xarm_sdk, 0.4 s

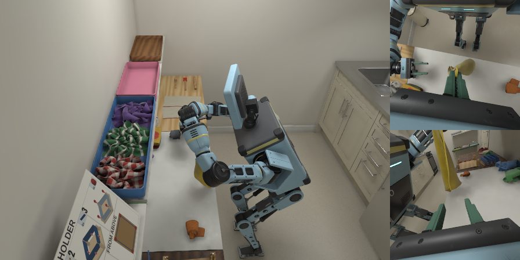R 456 -139 189, -19 92 -34, 98 20 -1, 46. L 419 79 383, -32 -29 -90, 0 95 -30, 3. Base. Camera 518 1239 1348, -5 -78 -62, -100 5 2
right.set_servo_cartesian([455.8, -138.9, 188.8, -177.5, -70.2, 98.9])
right.set_gripper_position(355)
left.set_servo_cartesian([418.5, 78.9, 382.6, -161.4, -17.7, 174.3])
left.set_gripper_position(25)
base.move(0.0, 0.0, 0.0)

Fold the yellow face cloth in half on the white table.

left.set_servo_cartesian([418.5, 78.7, 382.8, -161.4, -17.7, 174.3])
left.set_gripper_position(34)
base.move(-0.1, 0.1, 0.0)
